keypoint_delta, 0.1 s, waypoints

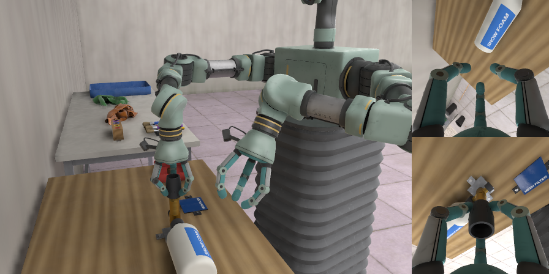R -96 439 897, 0 100 0, 84 0 53, 33, tips 0 -23 146, 22 13 145, -21 13 146. L 59 360 696, -42 87 -27, 15 36 92, 42, tips 0 29 146, 25 -14 147, -25 -14 147. Base. Camera 1433, 0 31 95, 100 1 0

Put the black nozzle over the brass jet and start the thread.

R500502501507500530494500469t500533479i460477467m540475466 L500500500501502504499498496t500500500i500500500m500500500 B500500500
